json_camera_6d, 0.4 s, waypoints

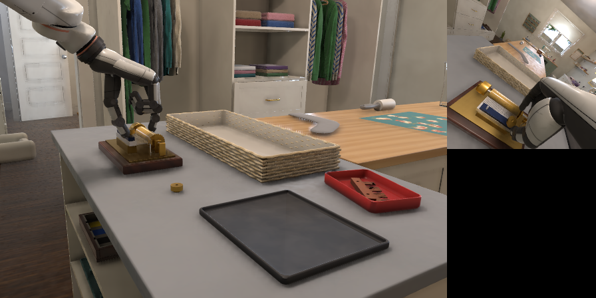R -203 -54 926, 8 95 31, 86 -22 46, 26, tips 21 33 177, 21 99 178, 9 62 105, -14 57 94, -30 56 85. Camera 287, 2 -97 -26
{"arm": {"position": [-0.203, -0.054, 0.926], "rotation": [-0.501, -0.226, 0.835, 0.861, -0.224, 0.456], "gripper": 0.026, "thumb": [0.021, 0.033, 0.177], "index": [0.021, 0.099, 0.178], "middle": [0.009, 0.062, 0.105], "ring": [-0.014, 0.057, 0.094], "little": [-0.030, 0.056, 0.085]}}

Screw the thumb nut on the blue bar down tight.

{"arm": {"position": [-0.215, -0.061, 0.949], "rotation": [-0.501, -0.225, 0.836, 0.861, -0.227, 0.455], "gripper": 0.024, "thumb": [0.023, 0.035, 0.176], "index": [0.021, 0.098, 0.178], "middle": [0.009, 0.062, 0.106], "ring": [-0.014, 0.057, 0.094], "little": [-0.030, 0.056, 0.084]}}
